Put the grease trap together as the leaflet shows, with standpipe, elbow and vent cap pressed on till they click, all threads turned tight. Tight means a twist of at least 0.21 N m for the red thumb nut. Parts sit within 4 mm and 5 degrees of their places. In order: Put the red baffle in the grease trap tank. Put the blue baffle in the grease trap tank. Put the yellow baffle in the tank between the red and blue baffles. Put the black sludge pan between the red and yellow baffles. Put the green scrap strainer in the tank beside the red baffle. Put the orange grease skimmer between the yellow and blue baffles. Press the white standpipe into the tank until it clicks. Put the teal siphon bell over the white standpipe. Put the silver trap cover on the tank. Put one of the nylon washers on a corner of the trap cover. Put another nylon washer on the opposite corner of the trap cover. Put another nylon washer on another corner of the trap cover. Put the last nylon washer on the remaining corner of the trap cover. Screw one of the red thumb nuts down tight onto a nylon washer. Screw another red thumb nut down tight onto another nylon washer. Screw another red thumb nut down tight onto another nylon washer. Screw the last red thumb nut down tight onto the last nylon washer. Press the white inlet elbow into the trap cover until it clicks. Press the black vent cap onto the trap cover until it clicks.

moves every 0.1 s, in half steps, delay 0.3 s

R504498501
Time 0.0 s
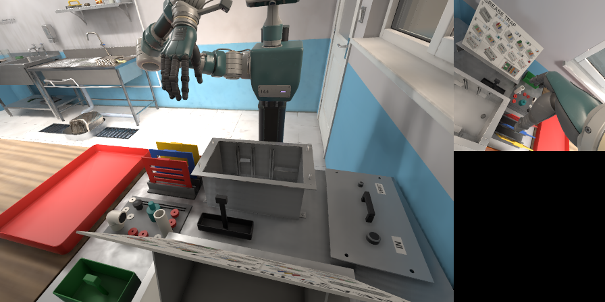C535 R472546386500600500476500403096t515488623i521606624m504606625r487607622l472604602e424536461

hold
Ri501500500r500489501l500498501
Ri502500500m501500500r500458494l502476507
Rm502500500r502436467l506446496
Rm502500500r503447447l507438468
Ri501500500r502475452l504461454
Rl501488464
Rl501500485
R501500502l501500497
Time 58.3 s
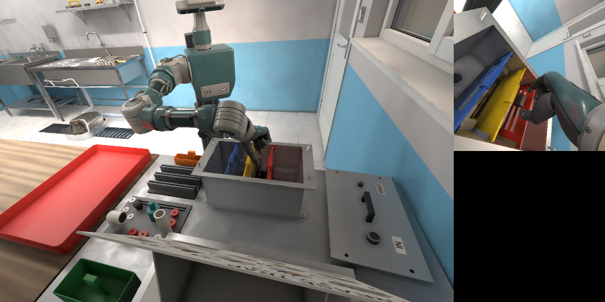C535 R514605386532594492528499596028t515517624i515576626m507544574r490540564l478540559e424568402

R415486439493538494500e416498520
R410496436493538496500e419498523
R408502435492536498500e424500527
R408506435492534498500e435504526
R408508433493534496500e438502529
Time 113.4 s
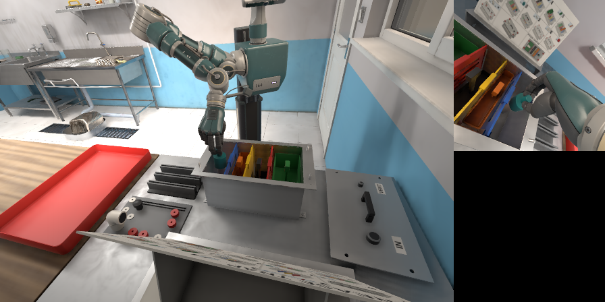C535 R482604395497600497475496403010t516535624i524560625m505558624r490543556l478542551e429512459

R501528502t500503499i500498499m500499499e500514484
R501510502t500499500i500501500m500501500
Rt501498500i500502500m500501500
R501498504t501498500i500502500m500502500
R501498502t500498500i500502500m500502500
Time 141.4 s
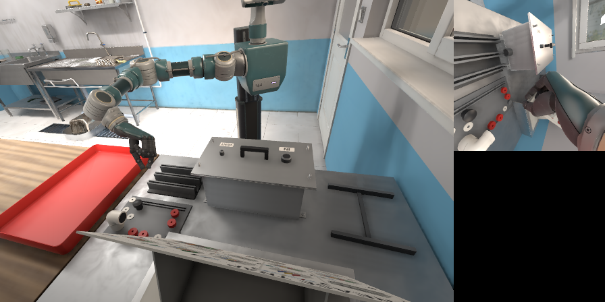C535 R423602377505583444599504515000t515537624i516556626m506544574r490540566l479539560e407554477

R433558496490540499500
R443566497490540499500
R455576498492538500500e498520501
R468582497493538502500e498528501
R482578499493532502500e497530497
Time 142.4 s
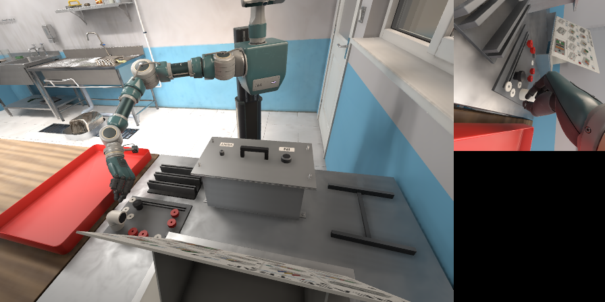C535 R394635374468575442588501452000t515537624i516556626m506544574r490540566l478539560e405558482

R503498503
hold
hold
hold
R501496502
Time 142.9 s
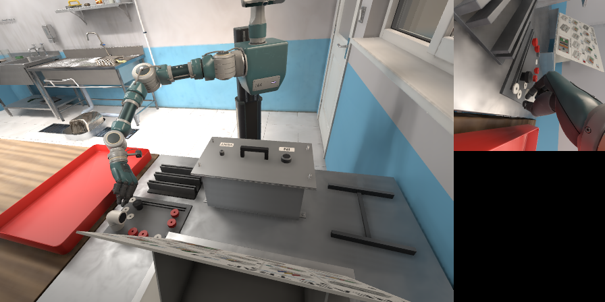C535 R394639374467574441587500451000t515537624i516556626m506544574r490540566l478539560e405562482

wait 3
R504508501
R506520502
R506524502
R504520501
R503510503
hold
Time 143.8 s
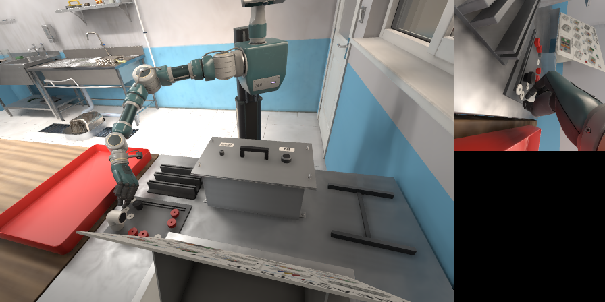C535 R394641374467574441587500451000t515537624i516556626m506544574r490540566l478539560e406564482

hold
Ri500501500
R501502502502502501500
R498502493502506501500
R495500482502512501500
R493500473500514500500i500502500
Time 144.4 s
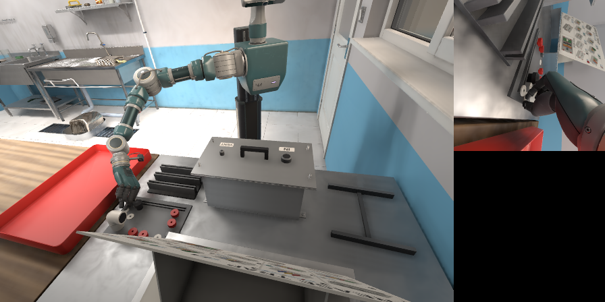C535 R394644374467574441587500451000t515537624i516556626m506544574r490540566l478539560e406566481

R494502469500516500500
R495500474502516501500
R496496478502514501500i500504501
R497486487i499504502
R499476496i499504502
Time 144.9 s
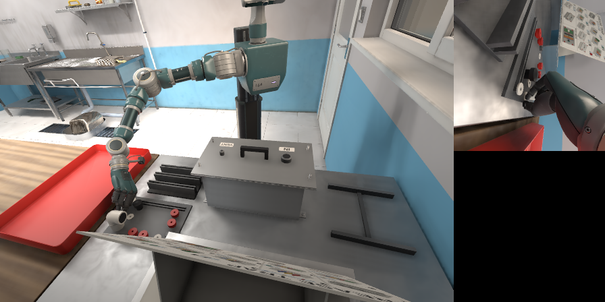C535 R393644369462574445582500443000t515537624i516554624m506544574r490540566l478539560e407566477

R503468505
R504468507i500498500
R505476505
hold
Ri500499499
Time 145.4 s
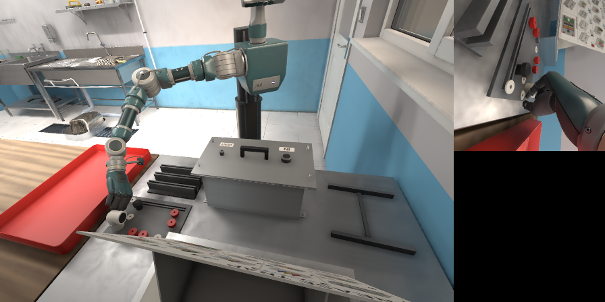C535 R391641365459575448579501438000t515537624i516559626m506544574r490540566l478539560e407565475

hold
hold
hold
hold
R505494505
hold
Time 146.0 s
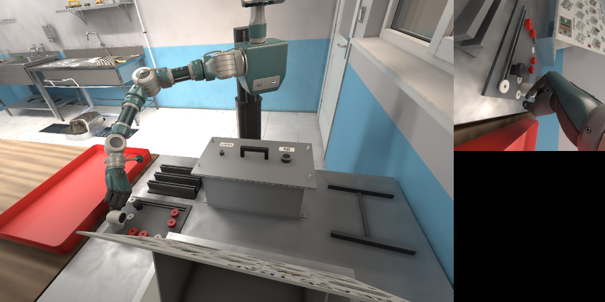C535 R391638365459575448579501438000t515537624i516556625m506544574r490540566l478539560e407565476

hold
hold
R516484502503496497500
R531474502508490492500
R543472503516486488500
R543478503520482487500
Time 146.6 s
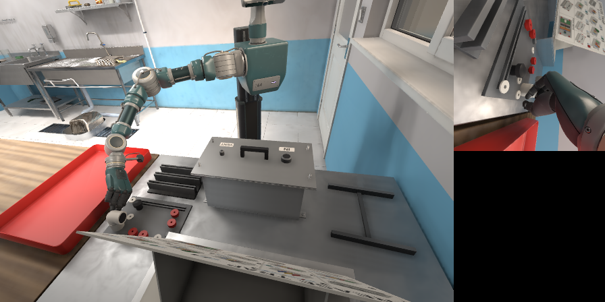C535 R392638366459575448579501438000t515537624i516556625m506544574r490540566l478539560e407565477

R532492503518484488500
R520506501513488491500
R510518501508492494500
R503522503
R503514505
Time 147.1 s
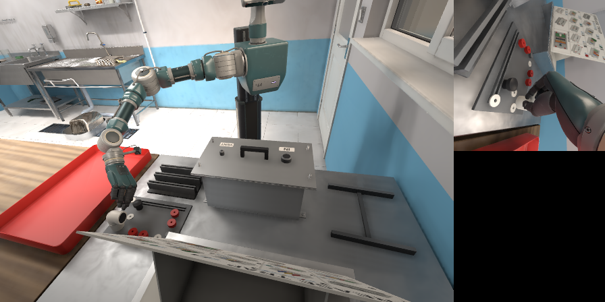C535 R400634366472584454586500448000t515537624i516556625m506544574r490540566l478539560e407563474

R503504505
hold
hold
hold
hold
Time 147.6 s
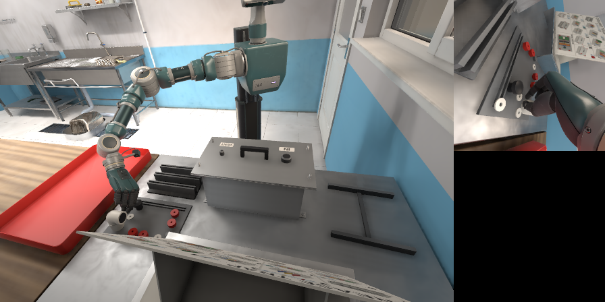C535 R401638366476587456587500451000t515537624i516556625m506544574r490540566l478539560e408563470

hold
R503498503
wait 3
R501508504
R501518504
R501522504
R501520504501500502500
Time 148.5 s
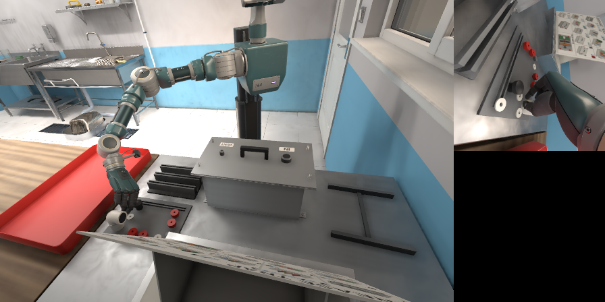C535 R401639366476586456587500451000t515537624i516556625m506544574r490540566l478539560e408563469

R501510502
hold
hold
R488500513
R475500522
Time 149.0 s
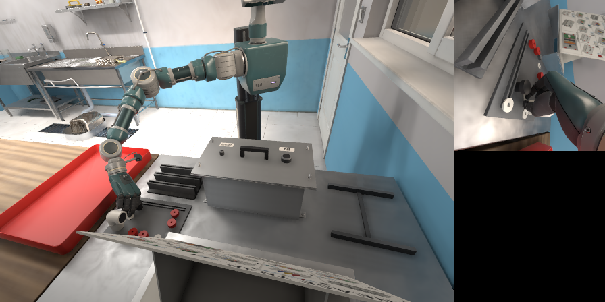C535 R401644366475586456587501451000t515537624i516555625m506544574r490540566l478539560e409562466

R466500532
R471500538i500499500
R485500539i500498500
R498498537
R503480526
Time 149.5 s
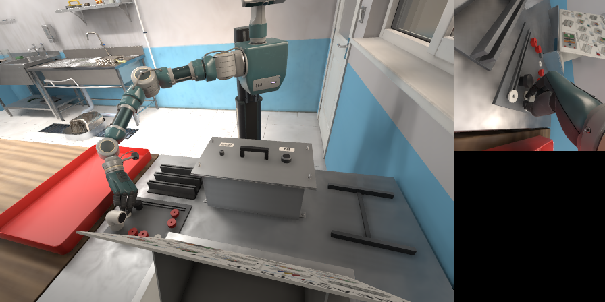C535 R397643369475586456587500452000t515537624i516558626m506544574r490540566l478539560e409563468

R503460511500500500500i501497499
R501448502i500499500
R501452502
R501470502i500501500
hold
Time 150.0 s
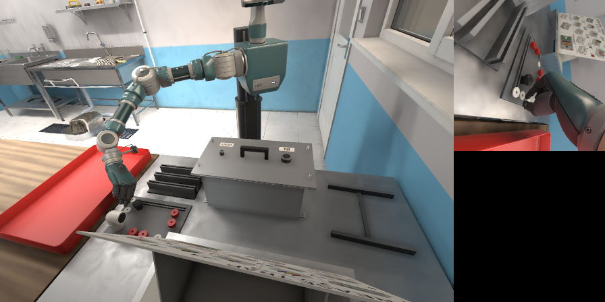C535 R395639375475586456587500451000t515537624i516556625m506544574r490540566l478539560e406563477

R501496502
hold
hold
R506508500
R508520494
R506524493
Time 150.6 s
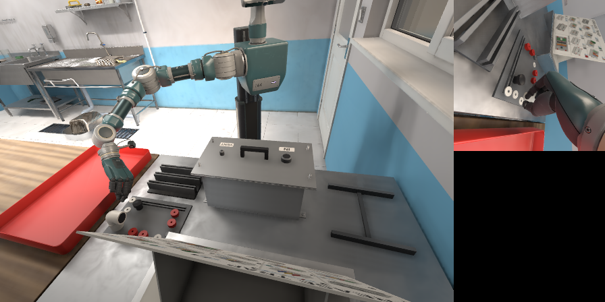C535 R395634375475586456587501451000t515537624i516556625m506544574r490540566l478539560e406563479

R502520499
R503512503
hold
hold
hold
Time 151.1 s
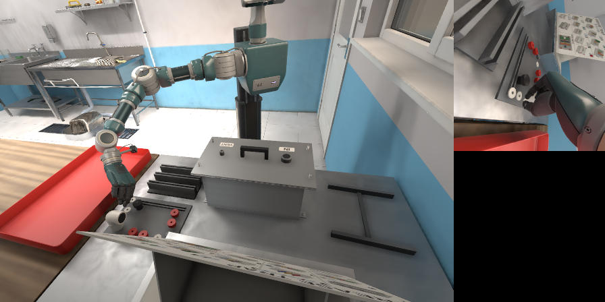C535 R396639373475586456587500451000t515537624i516556625m506544574r490540566l478539560e407563476

R503508503501500498500
R504518501
R502522501
R501516502
R501508504
hold
